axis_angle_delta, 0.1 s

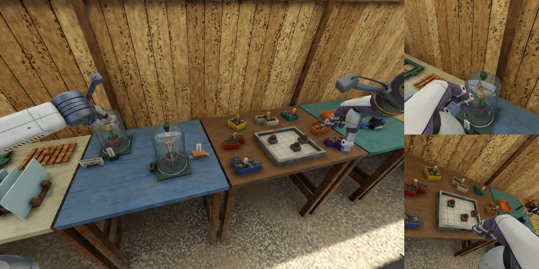R 582 -229 384, 0 0 -100, 100 0 0, 96, tips 15 -12 123, 21 106 124, 4 106 125, -13 107 122, -28 104 102. L 538 535 327, 63 -3 -77, -13 -99 -7, 52, tips 15 -13 124, 24 -81 126, 6 -80 125, -10 -40 66, -22 -39 59. Base. Camera 133 25 664, 75 23 -61, 29 -96 0

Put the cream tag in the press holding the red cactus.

right position: 0.0 0.0 0.0; thumb: 0.0 0.0 0.0
left position: 3.1 -1.2 0.7; rotation: 0.62 -0.01 -0.78 5.1; gripper: 5.2; thumb: 0.0 0.1 0.0; middle: 0.0 -0.1 0.0; ring: 0.0 0.0 0.0; little: 0.0 0.0 0.0
